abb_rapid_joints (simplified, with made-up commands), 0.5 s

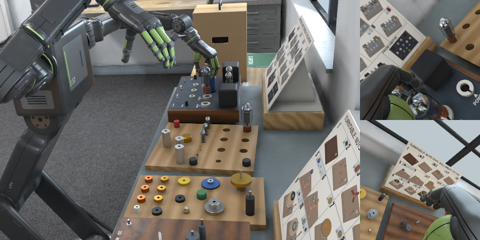R joints 129 65 -84 106 -93 104 -128, 422 -337 453, 0 0 -100, 97 -26 0, 96, tips 15 -12 123, 21 106 124, 4 106 125, -13 107 122, -28 104 102. L joints 90 80 -93 105 86 -50 6, 481 372 166, 0 -1 -100, -94 34 0, 33, tips 16 -21 124, 24 -70 126, 6 -69 125, -10 -43 56, -22 -42 51. Torso joints 441. Base. Camera 650 -1253 735, -16 89 -42, 99 14 -7
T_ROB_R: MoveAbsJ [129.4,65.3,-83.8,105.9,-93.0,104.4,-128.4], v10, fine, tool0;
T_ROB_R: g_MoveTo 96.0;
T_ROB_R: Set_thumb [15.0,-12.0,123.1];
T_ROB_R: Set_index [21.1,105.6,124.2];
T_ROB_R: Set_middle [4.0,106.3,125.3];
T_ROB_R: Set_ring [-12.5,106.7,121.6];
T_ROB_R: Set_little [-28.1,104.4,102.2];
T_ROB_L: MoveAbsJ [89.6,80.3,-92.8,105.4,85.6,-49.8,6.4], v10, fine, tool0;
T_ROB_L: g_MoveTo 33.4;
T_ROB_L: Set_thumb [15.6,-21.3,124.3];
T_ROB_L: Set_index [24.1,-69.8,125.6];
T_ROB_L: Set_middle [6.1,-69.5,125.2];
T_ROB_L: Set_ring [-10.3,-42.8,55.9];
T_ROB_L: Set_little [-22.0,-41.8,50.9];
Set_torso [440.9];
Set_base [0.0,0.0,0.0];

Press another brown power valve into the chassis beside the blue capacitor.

T_ROB_L: MoveAbsJ [88.1,80.2,-93.4,105.3,84.1,-47.7,8.6], v30, fine, tool0;
T_ROB_L: g_MoveTo 18.6;
T_ROB_L: Set_thumb [19.6,-56.3,112.3];
T_ROB_L: Set_index [20.9,-50.9,119.6];
T_ROB_L: Set_middle [5.3,-53.5,119.2];
T_ROB_L: Set_ring [-10.4,-43.1,55.8];
T_ROB_L: Set_little [-21.6,-41.8,50.8];
Set_base [-0.1,0.1,0.0];
